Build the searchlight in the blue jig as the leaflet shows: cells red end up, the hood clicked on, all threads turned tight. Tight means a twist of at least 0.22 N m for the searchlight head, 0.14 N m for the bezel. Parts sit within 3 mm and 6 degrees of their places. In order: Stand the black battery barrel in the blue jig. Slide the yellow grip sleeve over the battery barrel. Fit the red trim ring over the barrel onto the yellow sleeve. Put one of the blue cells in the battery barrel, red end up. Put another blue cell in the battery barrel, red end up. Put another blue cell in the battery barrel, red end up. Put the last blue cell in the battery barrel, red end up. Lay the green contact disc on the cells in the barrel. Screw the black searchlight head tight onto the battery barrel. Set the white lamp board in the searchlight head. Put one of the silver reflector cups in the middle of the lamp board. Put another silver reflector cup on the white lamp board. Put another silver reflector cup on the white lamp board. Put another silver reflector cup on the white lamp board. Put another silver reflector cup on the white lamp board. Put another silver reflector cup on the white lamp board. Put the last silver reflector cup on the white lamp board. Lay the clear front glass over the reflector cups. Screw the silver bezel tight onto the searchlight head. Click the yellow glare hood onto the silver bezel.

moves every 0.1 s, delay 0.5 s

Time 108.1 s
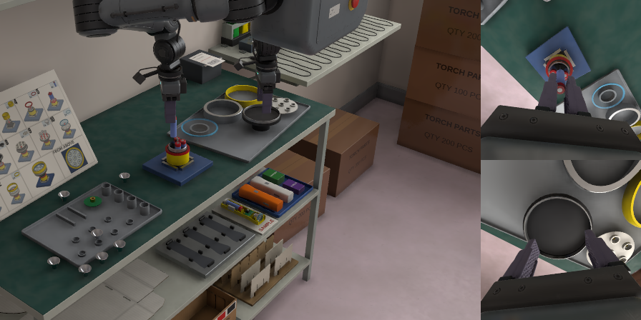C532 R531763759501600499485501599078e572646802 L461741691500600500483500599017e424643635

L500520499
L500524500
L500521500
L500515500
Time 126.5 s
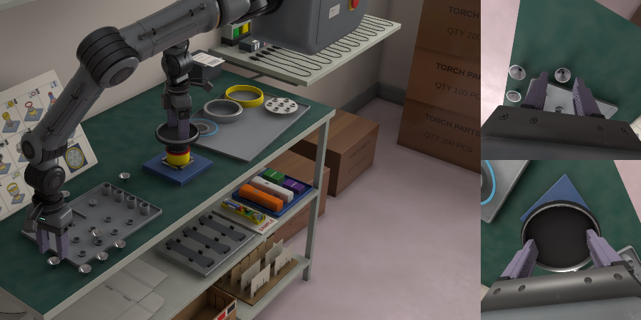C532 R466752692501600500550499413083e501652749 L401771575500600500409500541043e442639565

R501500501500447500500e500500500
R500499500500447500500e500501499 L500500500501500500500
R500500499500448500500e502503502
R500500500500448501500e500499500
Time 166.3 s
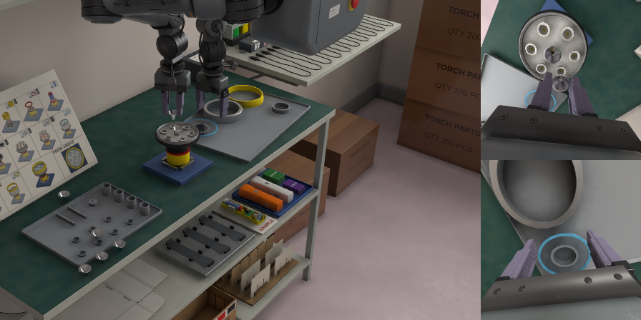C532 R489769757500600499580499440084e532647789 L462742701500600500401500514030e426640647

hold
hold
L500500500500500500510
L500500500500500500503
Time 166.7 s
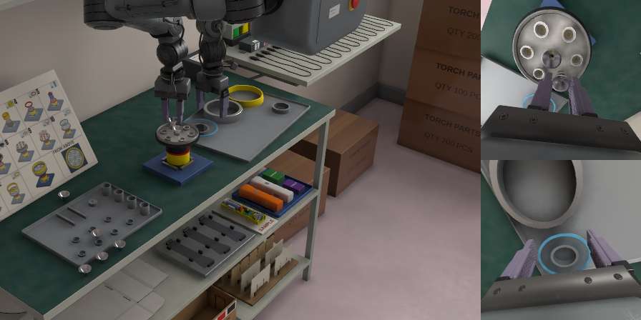C532 R489769757500600499580499440084e532647789 L462748701500600500401500514030e427644647

hold
hold
hold
hold
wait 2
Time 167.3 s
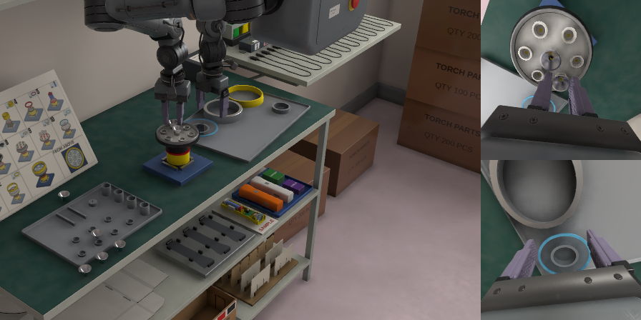C532 R489769757500600499580499440084e532647789 L462749701500600500401500514030e427644647

L500488500
L497477498
L484480487500502500500e491483482
L470491475500504500510e489484469
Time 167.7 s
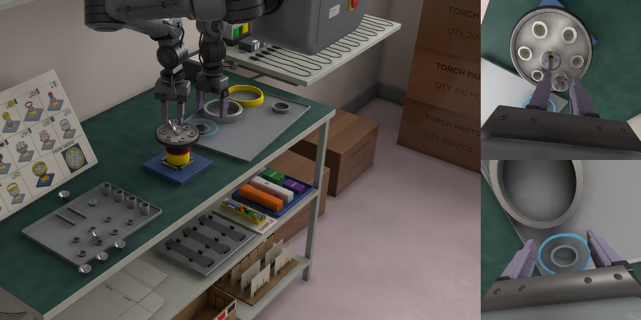C532 R489769757500600499580499440084e532647789 L462749701500600500401500514033e427644647

L462500467500505500500e490488461
L460504466500505500500
L460506467500506500500
L460508466500506500500
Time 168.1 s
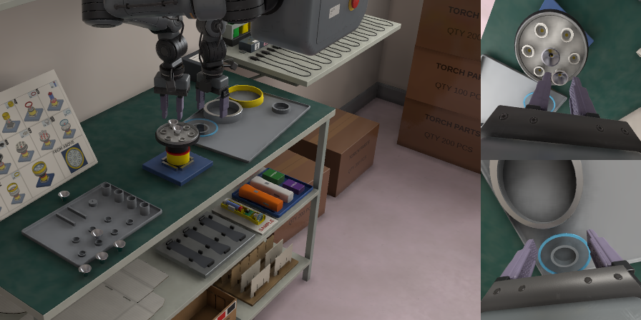C532 R489768757500600499580499440084e532647789 L461743701500600500401500515033e426642646

L461510466500505500500
L461511467500505500500e501497470
L461512467500505500500e502497473
L460512468500505500500e502496478
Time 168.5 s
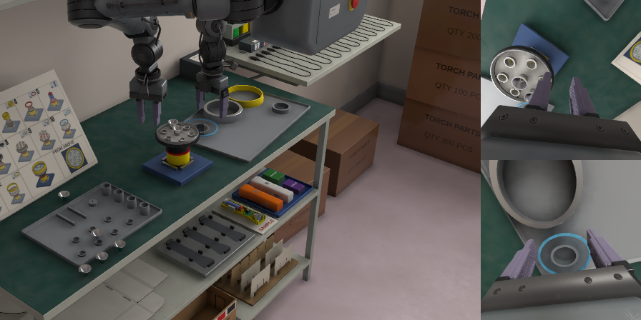C532 R489768757500600499580499440084e532647789 L444743687500600500402500522034e421636630

L461514467500506500500
L462516468500506501500
L463518469500505501500
L463521470500505500500e505514488
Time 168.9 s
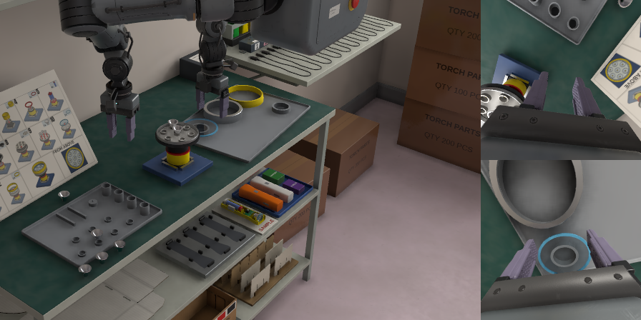C532 R489769757500600499580499440084e532647789 L426748673500600500405500530043e421635614

L465525470500505500500e504517495
L469529473500505500500
L478528483500505501500
L488525490500503501500
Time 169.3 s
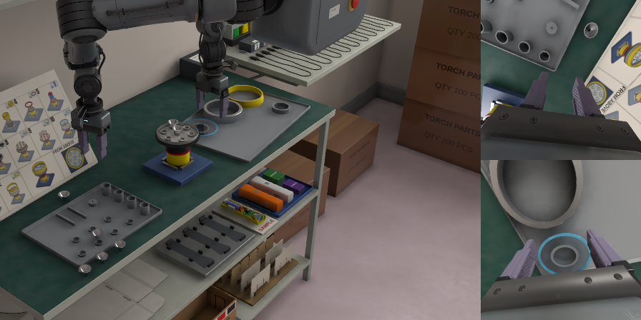C532 R489769757500600499580499440084e532647789 L409754659500600500408500538043e422635606

L496515496
hold
hold
hold
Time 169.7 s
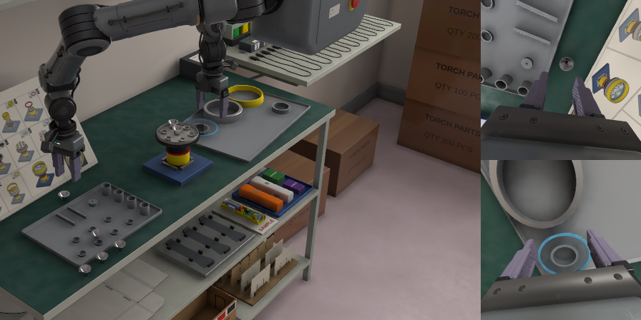C532 R489769757500600499580499440084e532647789 L394766647501600500411500545043e423641604

L499508501500501500496
L498516501
L500517501
L501513501
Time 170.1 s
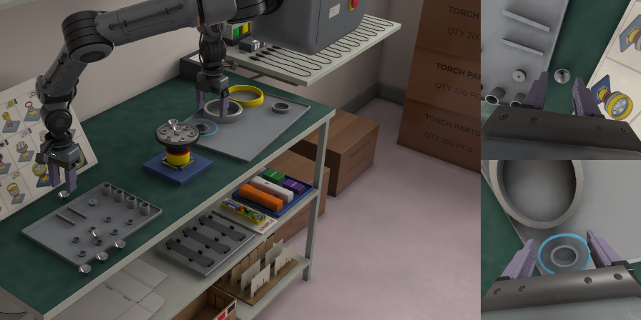C532 R489769757500600499580499440084e532647789 L392771645500600500412500547043e424646607

L500507500
L499502500
hold
L500500500500500500489
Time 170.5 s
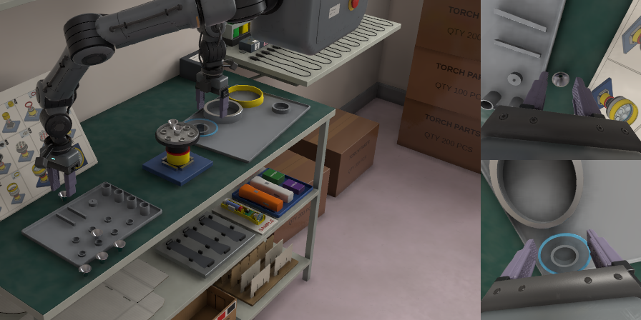C532 R489769757500600499580499440084e532647789 L391775645500600500412500547043e424648609

hold
L501500500500500500496
hold
hold
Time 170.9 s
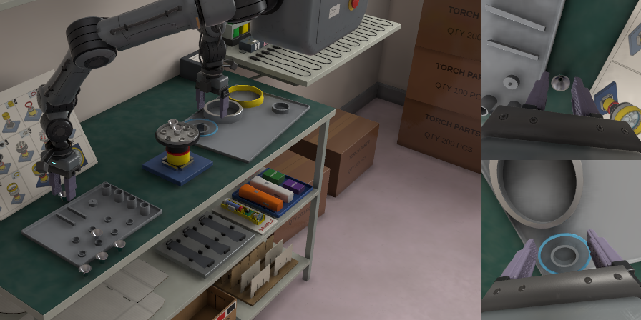C532 R489768757500600499580499440084e532647789 L391778646500600500412500547039e425651611

hold
L499490500
L501478501500501500500
L509468507500505500500
